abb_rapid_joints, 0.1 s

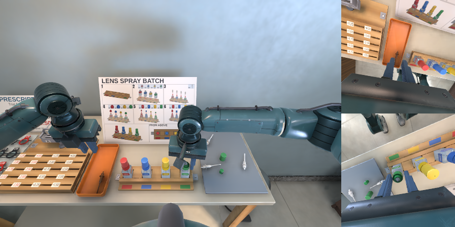R joints 78 25 -95 104 78 -83 -93, 400 -51 888, -2 0 -100, 13 99 0, 33. L joints 48 55 -45 119 68 -105 -128, 412 260 962, 10 1 -99, 2 -100 0, 20. Torso joints 424. Base. Head 0 40. Camera 114 0 1361, 76 0 -64, 0 -100 0
T_ROB_R: MoveAbsJ [78.2,24.7,-95.2,103.6,78.0,-82.9,-92.5], vmax, fine, tool0;
T_ROB_R: g_MoveTo 32.8;
T_ROB_L: MoveAbsJ [47.5,54.9,-44.6,119.4,68.2,-104.7,-127.8], vmax, fine, tool0;
T_ROB_L: g_MoveTo 20.3;
Set_torso [423.8];
Set_base [0.0,0.0,0.0];
Set_head [0.1,40.1];

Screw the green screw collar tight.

T_ROB_R: MoveAbsJ [78.2,24.8,-95.2,103.6,78.1,-82.7,-93.3], vmax, fine, tool0;
T_ROB_L: MoveAbsJ [47.6,54.9,-44.5,119.4,68.3,-104.7,-127.8], vmax, fine, tool0;
Set_base [-0.2,-0.2,0.0];
Set_head [0.0,40.1];
